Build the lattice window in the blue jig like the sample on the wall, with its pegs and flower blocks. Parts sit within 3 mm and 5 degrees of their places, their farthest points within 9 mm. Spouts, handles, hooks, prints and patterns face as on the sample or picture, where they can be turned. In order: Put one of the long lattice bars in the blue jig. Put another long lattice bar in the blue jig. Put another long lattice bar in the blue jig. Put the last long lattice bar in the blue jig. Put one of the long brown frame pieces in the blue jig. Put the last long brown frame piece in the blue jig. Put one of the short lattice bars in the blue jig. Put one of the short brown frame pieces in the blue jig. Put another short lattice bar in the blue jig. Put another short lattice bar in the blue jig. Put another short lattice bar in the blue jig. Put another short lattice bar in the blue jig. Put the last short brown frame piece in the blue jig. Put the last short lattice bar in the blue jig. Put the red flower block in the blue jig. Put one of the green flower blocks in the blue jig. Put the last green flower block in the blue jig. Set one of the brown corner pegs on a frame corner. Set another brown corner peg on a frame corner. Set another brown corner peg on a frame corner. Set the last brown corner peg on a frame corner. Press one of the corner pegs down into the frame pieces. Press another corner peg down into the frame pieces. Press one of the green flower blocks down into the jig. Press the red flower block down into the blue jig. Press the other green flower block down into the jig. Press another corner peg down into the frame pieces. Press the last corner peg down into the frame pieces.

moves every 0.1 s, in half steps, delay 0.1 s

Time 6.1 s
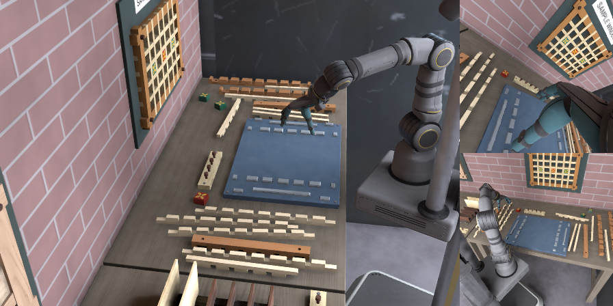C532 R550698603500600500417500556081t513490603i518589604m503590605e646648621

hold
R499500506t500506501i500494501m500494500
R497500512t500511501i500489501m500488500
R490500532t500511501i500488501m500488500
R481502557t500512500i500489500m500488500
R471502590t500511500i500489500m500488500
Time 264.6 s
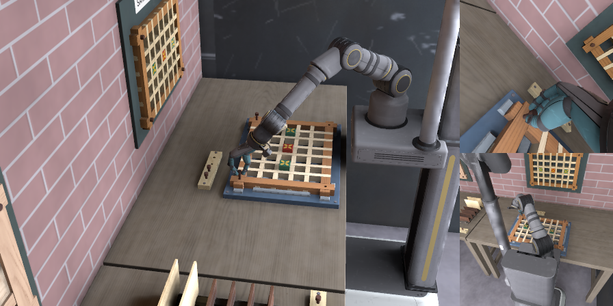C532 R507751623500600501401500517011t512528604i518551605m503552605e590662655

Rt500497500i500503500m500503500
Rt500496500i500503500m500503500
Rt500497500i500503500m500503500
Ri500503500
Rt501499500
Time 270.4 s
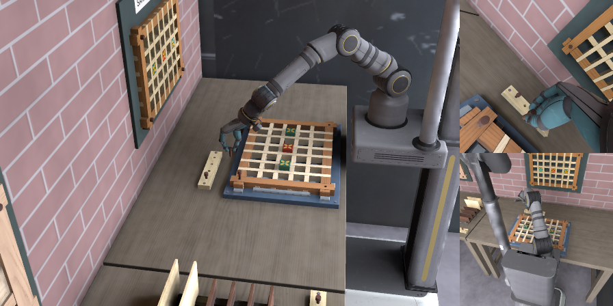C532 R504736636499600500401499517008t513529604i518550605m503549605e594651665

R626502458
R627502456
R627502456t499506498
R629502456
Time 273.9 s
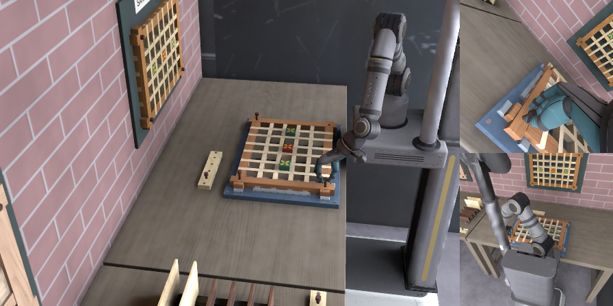C532 R576750611500600500401500517010t513528604i518550605m503550606e621641653

Rt500497500i500503500m500503500
Rt500496500i500504500m500504500
Rt500497500i500504500m500504500
hold
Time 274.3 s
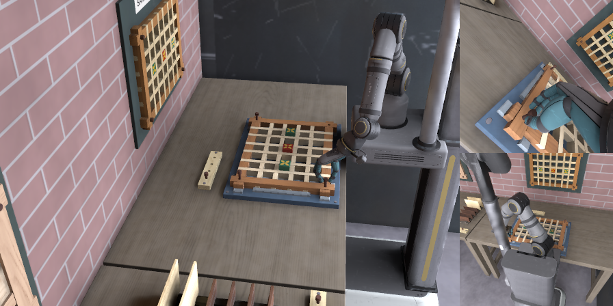C532 R576751611500600500401500517016t512525604i518553605m503554606e621641653

Rm500501499
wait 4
R500498500
R500494500
R500486500
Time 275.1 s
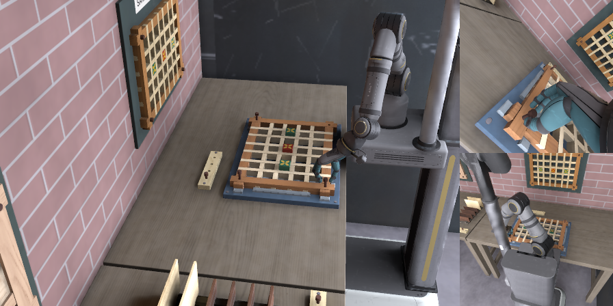C532 R576750611500600500401500517019t512524604i518555605m503555605e621641653

R500472502
R500458502t500499500i500501500m500501500
R500456502
R500464502
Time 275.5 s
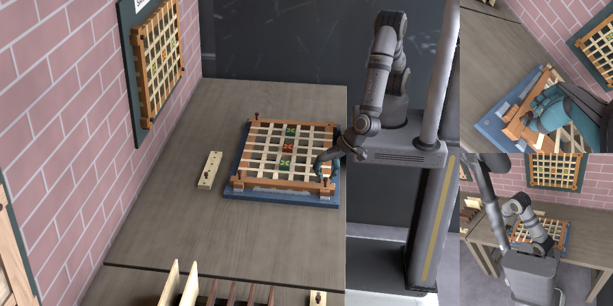C532 R576747611500600500401500517019t512524604i518556605m503556605e622639655

R500478502
hold
hold
hold
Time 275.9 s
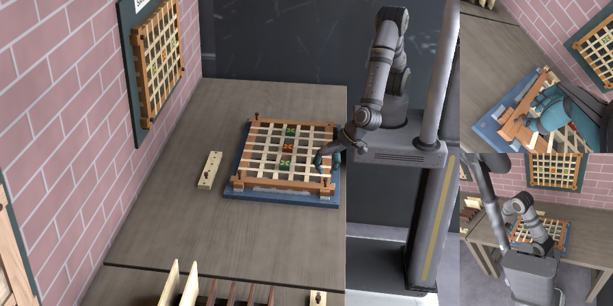C532 R576742611500600500401500517021t512523604i518556605m503556605e624638659

hold
B500504500
B500515500
B500530500
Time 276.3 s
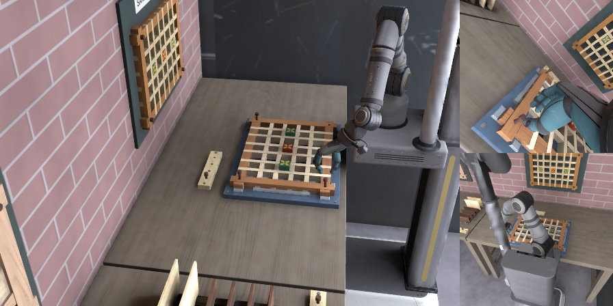C532 R575742611500600500401500517021t512523604i518556605m503556605e623638658

B500544500
B500553500
B500557500
B500555501
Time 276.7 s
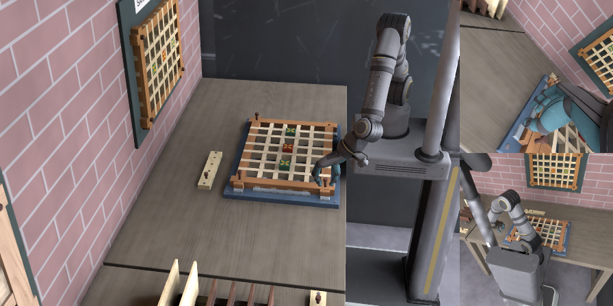C532 R572742588500600500401500517021t512523604i518556605m503556605e620638635

B500548501
B500536500
B500521500
hold
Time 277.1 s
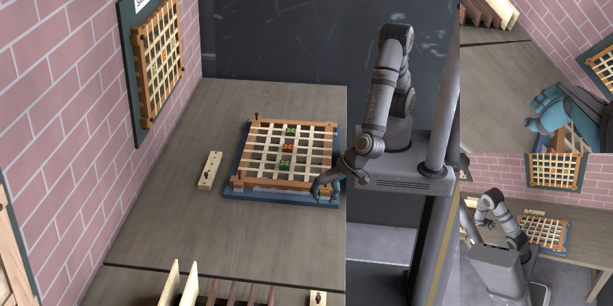C532 R569742572500600500401500517021t512523604i518556605m503556605e617638621

hold
hold
hold
hold
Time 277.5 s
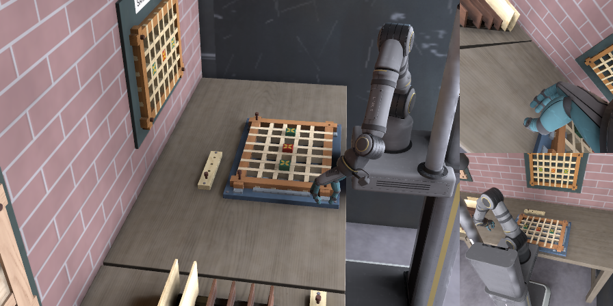C532 R569742572500600500401500517021t512523604i518556605m503556605e617638620

hold
R495500503
R490500508
R472500522
R452502535
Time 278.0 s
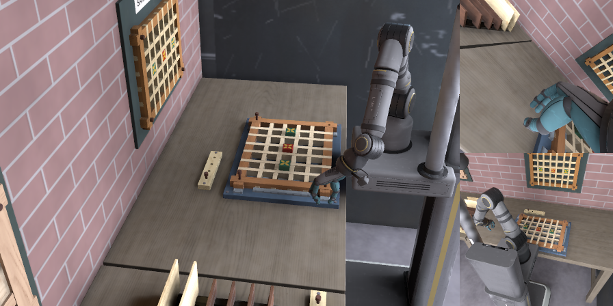C532 R568742573500600500401500517021t512523604i518556605m503556605e617637620

R429502552
R412502564
R399502571
R394502576
